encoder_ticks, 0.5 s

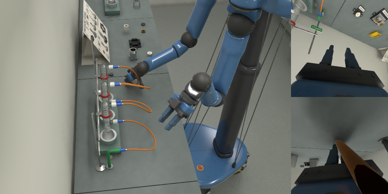R joints -18 11 65 -38 -68 85, 541 -200 824, 35 -49 -80, 82 58 0, 13. L joints 48 13 134 18 -104 -14, 443 515 1206, 65 27 -71, -38 93 0, 38. Torso joints 801. Base. Camera 643 1377 2213, -10 -71 -70, -99 12 1
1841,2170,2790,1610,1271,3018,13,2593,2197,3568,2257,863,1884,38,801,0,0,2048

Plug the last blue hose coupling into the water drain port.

1825,2093,2977,1617,1261,2865,0,2593,2197,3568,2257,863,1884,38,801,0,0,2048
